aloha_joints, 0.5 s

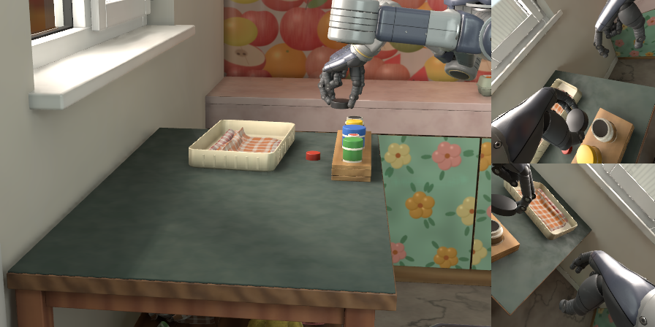R joints 92 62 -74 126 67 -81 11, 387 -296 891, 0 1 -100, 97 24 0, 64, tips 15 7 124, 24 86 125, 6 86 125, -10 40 66, -21 39 59. L joints 13 96 -93 114 56 -73 77, 393 -73 904, 5 -3 -100, -85 52 -5, 41, tips 15 -17 124, 24 -73 125, 6 -73 125, -10 -43 56, -22 -42 51. Torso joints 478. Base. Camera 368 1914 1278, 12 -96 -26, -99 -13 0
[0.221, 1.684, -1.618, 1.984, 0.970, -1.274, 1.347, 0.42, 0.015, -0.017, 0.124, 0.024, -0.073, 0.125, 0.006, -0.073, 0.125, -0.010, -0.043, 0.056, -0.022, -0.042, 0.051, 1.609, 1.084, -1.295, 2.202, 1.178, -1.420, 0.192, 0.67, 0.015, 0.007, 0.124, 0.024, 0.086, 0.125, 0.006, 0.086, 0.125, -0.010, 0.040, 0.066, -0.021, 0.039, 0.059, 0.478, 0.000, 0.000, 0.000]

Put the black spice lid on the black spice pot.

[0.132, 1.649, -1.654, 2.039, 0.901, -1.350, 1.475, 0.27, 0.018, -0.050, 0.115, 0.022, -0.057, 0.121, 0.005, -0.057, 0.120, -0.010, -0.044, 0.056, -0.021, -0.041, 0.051, 1.645, 1.080, -1.314, 2.169, 1.187, -1.391, 0.131, 0.67, 0.015, 0.007, 0.124, 0.024, 0.087, 0.125, 0.006, 0.086, 0.125, -0.010, 0.040, 0.066, -0.021, 0.039, 0.059, 0.480, 0.000, 0.000, 0.000]
